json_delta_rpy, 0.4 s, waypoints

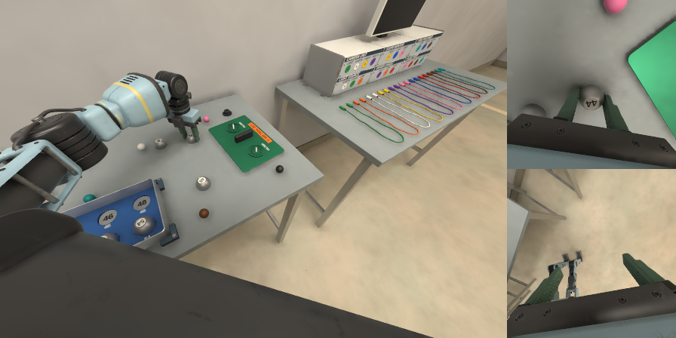R 409 -402 1150, 0 0 -100, 0 -100 0, 110. L 646 394 836, -1 -1 -100, -5 -100 1, 42. Base. Camera 194 19 1287, 61 15 -78, 25 -97 0

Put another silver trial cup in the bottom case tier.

{"left": {"position": {"x": -14.7, "y": 3.6, "z": 61.3}, "grip": 0.30}, "base": {"forward": -0.1, "left": 0.1, "turn_left": 0.0}}
